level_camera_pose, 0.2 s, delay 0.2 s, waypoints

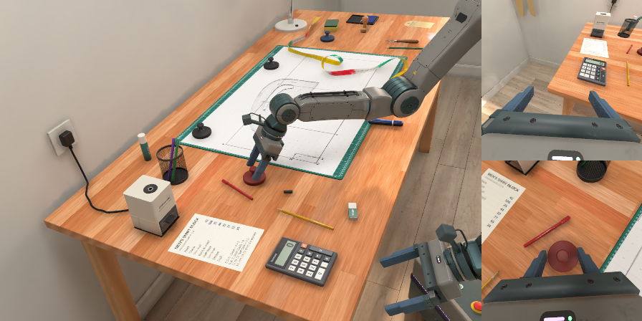R -49 792 1061, -49 86 -11, -22 0 98, 60. L 213 735 570, -86 50 13, 17 5 98, 110. Camera 832, -6 58 81, 99 11 0
R488698515451586489478500598060 L553684392414550513517505598110

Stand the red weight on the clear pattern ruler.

R488698515451587489478500598005
